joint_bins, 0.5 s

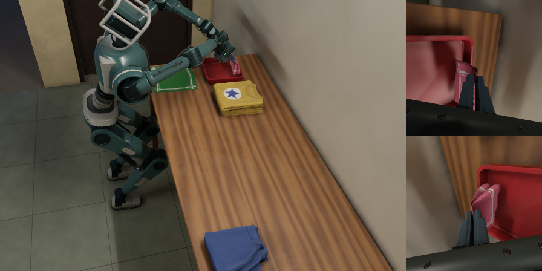R joints 112 -3 -122 66 -95 44 160, 651 73 127, 66 19 -72, -73 -7 -68, 3. L joints 116 32 -123 87 -101 45 139, 651 169 125, 65 -9 -76, 73 -21 65, 5. Torso joints 255. Base. Camera -60 -1669 1384, 22 67 -71, 96 -26 5

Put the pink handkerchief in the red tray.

121 134 134 147 99 132 153 0 120 139 133 147 102 129 147 16 127 128 128 128
